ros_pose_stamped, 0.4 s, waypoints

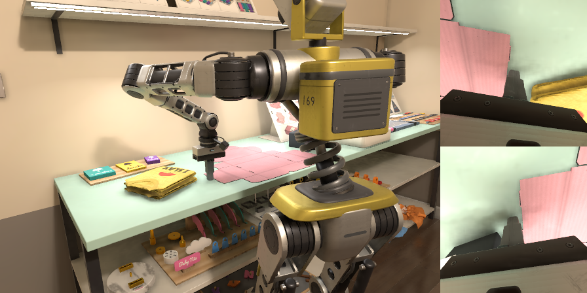R 566 -314 12, 0 0 -100, -44 90 0, 0. L 380 211 12, 0 1 -100, -23 97 1, 0. Base. Camera -636 446 387, 94 -26 -24, -27 -96 -4
right_pose: {position: {x: 0.5661, y: -0.3136, z: 0.0120}, orientation: {x: 0.224, y: -0.975, z: -0.001, w: 0.002}}
right_gripper: {position: 0.0000}
left_pose: {position: {x: 0.3803, y: 0.2110, z: 0.0120}, orientation: {x: -0.114, y: 0.993, z: 0.005, w: 0.001}}
left_gripper: {position: 0.0000}
base: {forward: 0.0000, left: 0.0000, turn_left: 0.000}

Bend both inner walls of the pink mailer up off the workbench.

right_pose: {position: {x: 0.5620, y: -0.3062, z: 0.0160}, orientation: {x: 0.223, y: -0.974, z: -0.007, w: -0.044}}
left_pose: {position: {x: 0.3819, y: 0.2022, z: 0.0180}, orientation: {x: -0.116, y: 0.992, z: 0.012, w: 0.046}}
